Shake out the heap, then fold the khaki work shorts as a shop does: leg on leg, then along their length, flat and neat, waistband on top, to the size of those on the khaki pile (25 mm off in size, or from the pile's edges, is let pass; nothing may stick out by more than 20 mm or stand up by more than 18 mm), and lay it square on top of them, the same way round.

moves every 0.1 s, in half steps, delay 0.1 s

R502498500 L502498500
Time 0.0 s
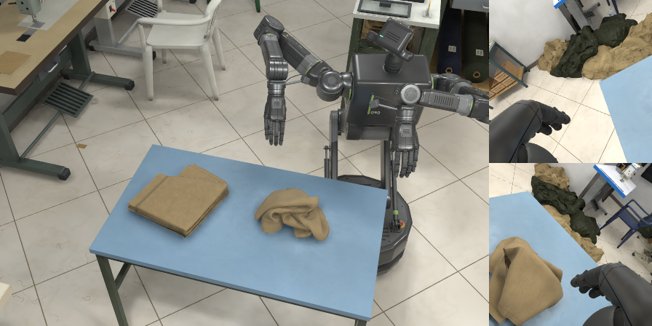C543 R529821628500600500495500400096t515488623i521606624m504606625r487607622l472604602e523777730 L621807574500600500505500600096t515512623i521394624m504394625r487393622l472396602e701775600

B498497498
B495489494
B489477487
B483466481
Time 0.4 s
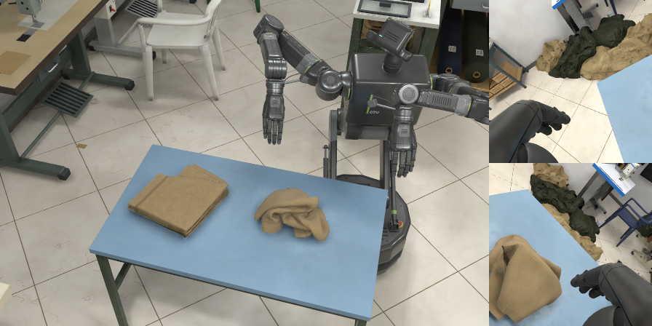C543 R526820630500600500494500400096t515488623i521606624m504606625r487607622l472604602e521777732 L618807575500600500506500600096t515512623i521394624m504394625r487393622l472396602e698775601

B479457476
B475450472
B473445469
B471444469
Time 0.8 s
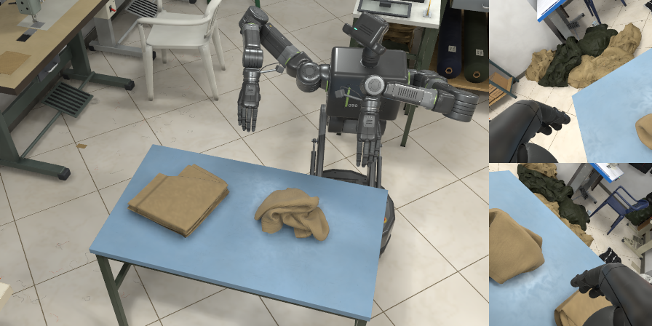C543 R502821650500600500486500401096t515488623i521606624m504606625r487607622l472604602e507777749 L590807589500600500514500599096t515512623i521394624m504394625r487393622l472396602e675775606

B472445469
B473447470
B476452473
B480460477
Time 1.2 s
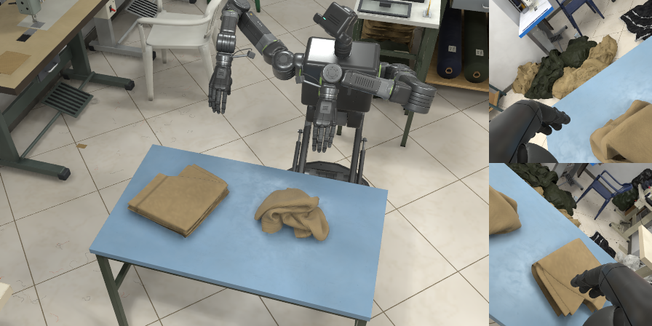C543 R476821677500600500477500403096t515488623i521606624m504606625r487607622l472604602e490777775 L557807607500600500523500597096t515512623i521394624m504394625r487393622l472396602e644775617

B485469482
B491481489
B496491496
hold
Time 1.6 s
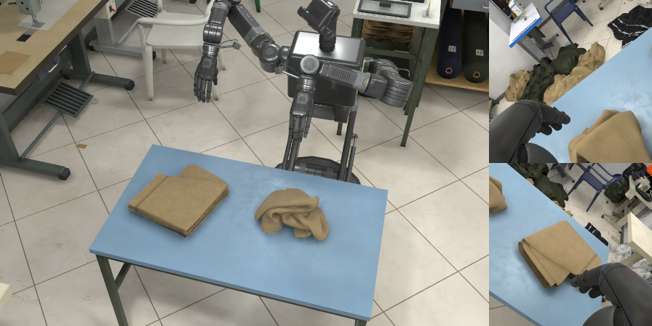C543 R464821691500600500473500404096t515488623i521606624m504606625r487607622l472604602e481777790 L542807618500600500527500596096t515512623i521394624m504394625r487393622l472396602e627775624

hold
hold
hold
hold
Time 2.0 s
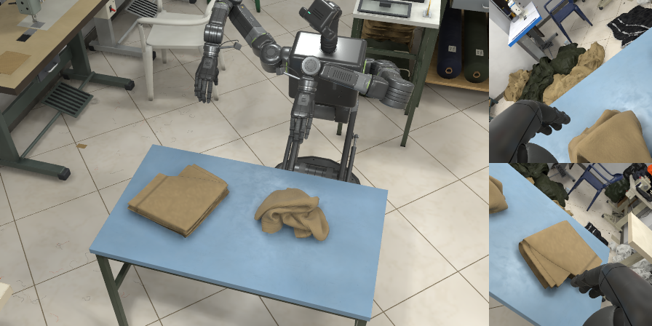C543 R465821690500600500473500404096t515488623i521606624m504606625r487607622l472604602e481777790 L543807617500600500527500596096t515512623i521394624m504394625r487393622l472396602e626775624

hold
hold
hold
hold
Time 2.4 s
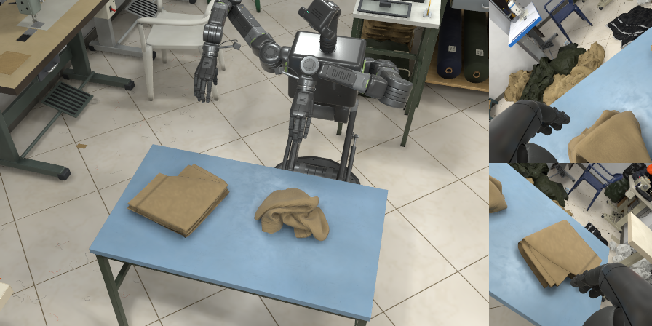C543 R464821690500600500473500404096t515488623i521606624m504606625r487607622l472604602e481777791 L542807617500600500527500596096t515512623i521394624m504394625r487393622l472396602e626775625

hold
hold
Re486524501
Re470548498
Re460564495
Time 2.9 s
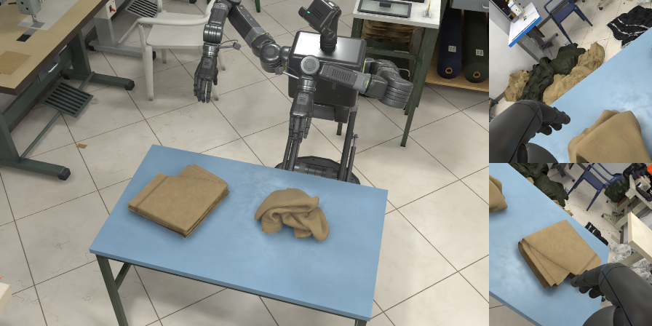C543 R464821690500600500473500404096t515488623i521606624m504606625r487607622l472604602e480778791 L543807617500600500527500596096t515512623i521394624m504394625r487393622l472396602e626775625

Re463562493
Re463562489
Re465560483
Re467558482
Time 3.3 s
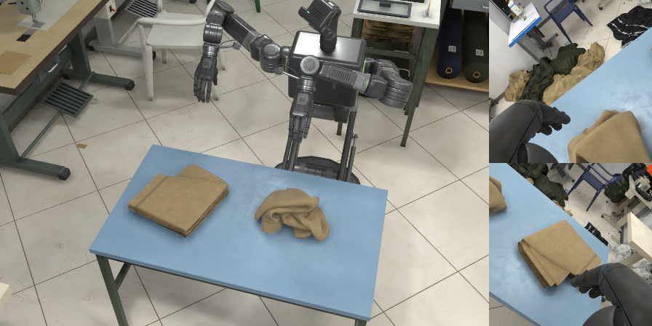C543 R464821690500600500473500404096t515488623i521606624m504606625r487607622l472604602e473791789 L542807617500600500527500596096t515512623i521394624m504394625r487393622l472396602e626775625

Re469556480
Re472552478
Re474550477
R505498493e475538473 L506500499
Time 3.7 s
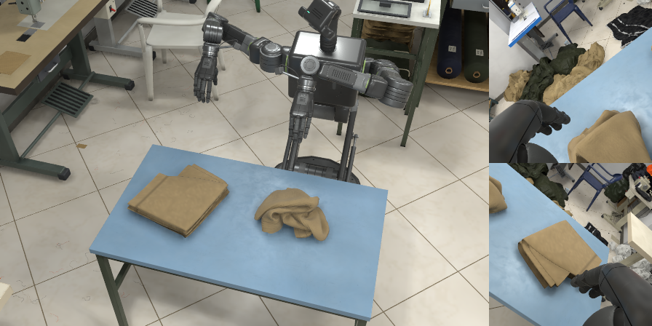C543 R464821690500600500473500404096t515488623i521606624m504606625r487607622l472604602e466802785 L542807617500600500527500596096t515512623i521394624m504394625r487393622l472396602e626775625

R515500476e471516462 L515500495500502500500
R522502457502498500500 L527500489
R526504446 L533500486500504500500
R530506440502498500500 L536502484
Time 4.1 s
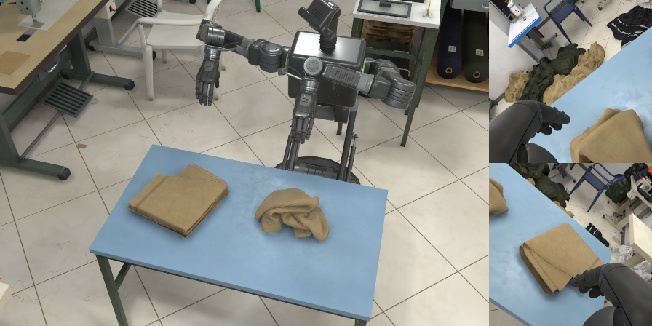C543 R467821684500600501473501404096t515488623i521606624m504606625r487607622l472604602e460807778 L546807616500600500528500596096t515512623i521394624m504394625r487393622l472396602e628775624

R531506435502498500500 L537500485500504500500
R534506429502496498500 L539502485500504500500
R537506422 L544502484500504500500
R540506418502498500500 L546502480500504500500
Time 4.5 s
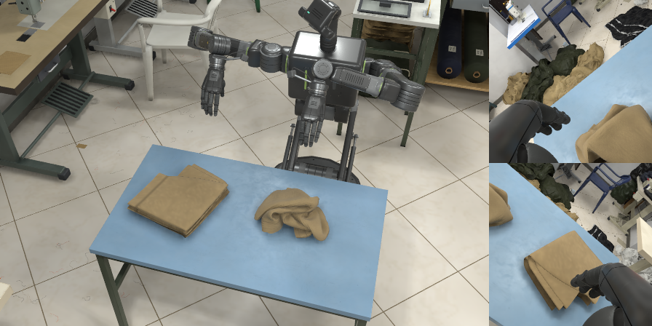C543 R473823671501600502475503403096t515488623i521606624m504606625r487607622l472604602e451805763 L553808612500600500531500595096t515512623i521394624m504394625r487393622l472396602e636777623

R541506412502498500500 L551502479500506500500
R542508408502496500500 L553502479500506500500
R544508407502496500500 L553502479500506500500
R546508405502496500500e502508372 L555502480500506500500
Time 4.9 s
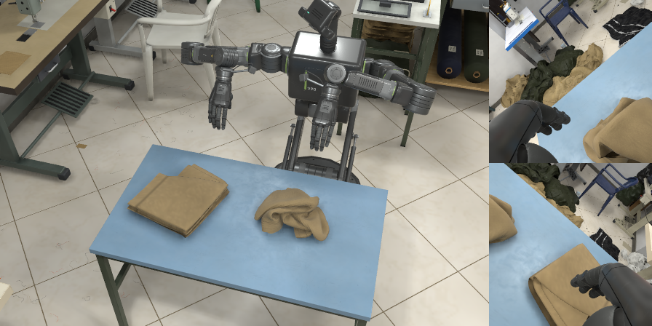C543 R480825653501600504477504403096t515488623i521606624m504606625r487607622l472604602e444807737 L562809608500600500534500594096t515512623i521394624m504394625r487393622l472396602e646780623

R547508403502496500500e511506376 L557502478500506500500
R550508399502496500500e521504378 L557502476500506500500
R550510397502496500500 L557502476500506500500
R550508396502496500500 L559502477500506500500
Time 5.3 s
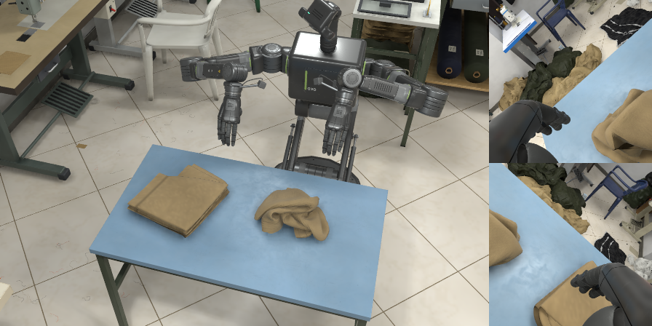C543 R489827633501600507480507402096t515488623i521606624m504606625r487607622l472604602e446808712 L573810603500600500538500592096t515512623i521394624m504394625r487393622l472396602e658784625

R548510397 L561502477500506500500
R548508397500496500500 L559502477500506500500
R548510397502496498500 L557502478500506500500
R548508399502496498500 L557502478500506500500
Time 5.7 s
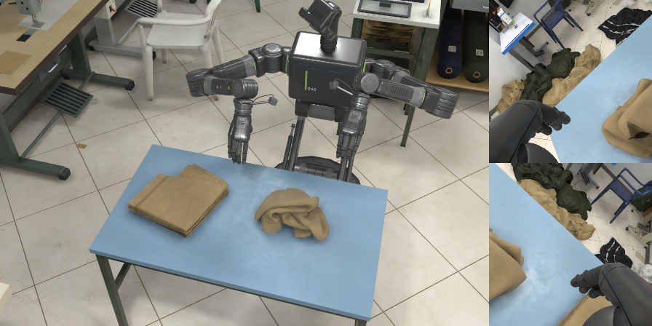C543 R499829611501600509482509402096t515488623i521606624m504606625r487607622l472604602e454809690 L585811598500600500542500591096t515512623i521394624m504394625r487393622l472396602e669788628

R545510401e560492422 L557502478500506500500
R542508404500496500500 L555502478500506502500
R542508408500496500500 L551502479500506500500
R539506410500496500500 L548502481500504500500
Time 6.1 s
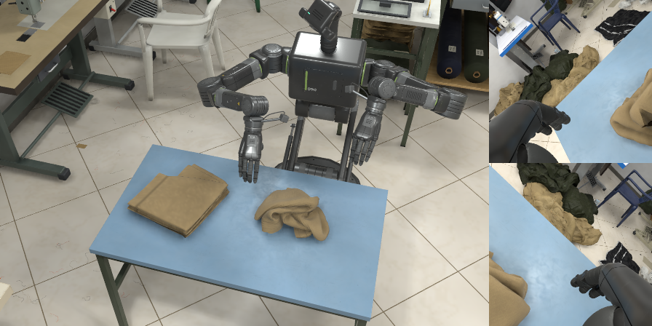C543 R508832591501599511485511402096t515488623i521606624m504606625r487607622l472604602e467808673 L596812593500600500546500589096t515512623i521394624m504394625r487393622l472396602e678792632

R536506415500498500500 L546502482500504500500
R533506421500498500500 L544500484500504500500
R533506425500498500500 L541500485500504500500
R529506430500496500500 L537500487500504500500
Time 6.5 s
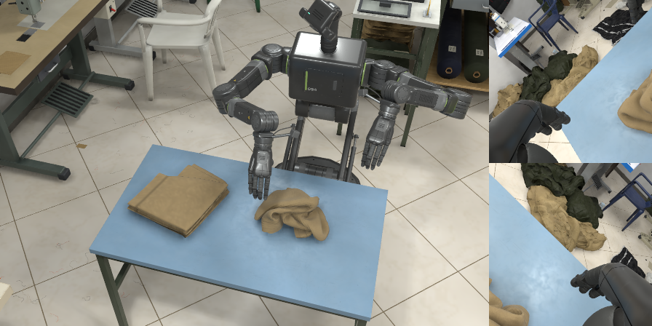C543 R516834574501599513487513402096t515488623i521606624m504606625r487607622l472604602e482806660 L605812589500600500549500587096t515512623i521394624m504394625r487393622l472396602e684795636

R526506436 L533500486500504500500e519504516
R523504441500498498500 L531500488500504500500
R520502447 L526500491
R516500460 L522500494498502500500
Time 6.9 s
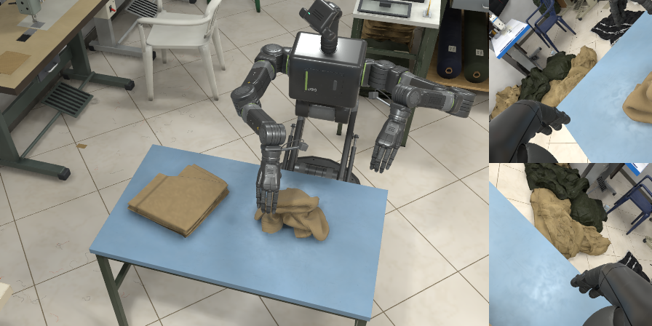C543 R522835561501599515488515402096t515488623i521606624m504606625r487607622l472604602e499803652 L612813586500600501551500586096t515512623i521394624m504394625r487393622l472396602e688796639

R506498479 L513498496
hold
hold
hold
